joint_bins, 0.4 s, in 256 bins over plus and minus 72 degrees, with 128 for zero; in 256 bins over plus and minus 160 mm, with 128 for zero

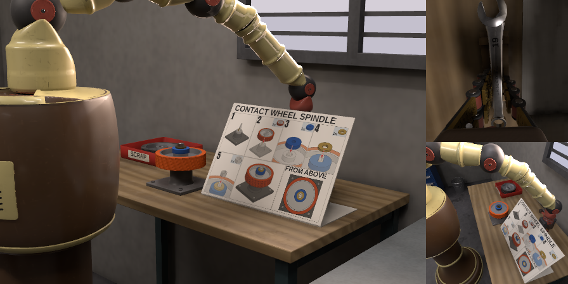R joints 43 68 21 44 0 47 69, 592 -516 41, -1 1 -100, -93 38 1, 18. Torso joints 406. Base. Camera -1101 -894 512, 91 36 -21, 36 -93 0

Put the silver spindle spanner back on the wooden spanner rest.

128 131 128 126 128 127 129 18 128 128 128 128
